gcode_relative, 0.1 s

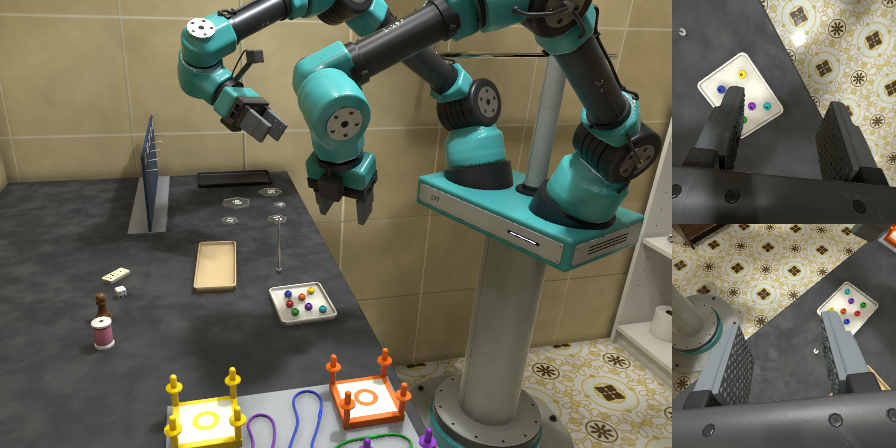R 671 -106 256, -40 78 -49, 83 53 18, 53. L 669 147 188, -32 -25 -91, -51 86 -5, 56. Camera 1158 819 516, -53 -75 -40, -83 56 4

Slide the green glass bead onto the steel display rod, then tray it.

T1 G91 G1 X7.5 Y3.4 Z-7.8 A1.8 B2.6 C-2.2 S49.0
T2 G91 G1 X8.6 Y-1.4 Z-10.4 A-0.6 B1.0 C1.9 S53.0
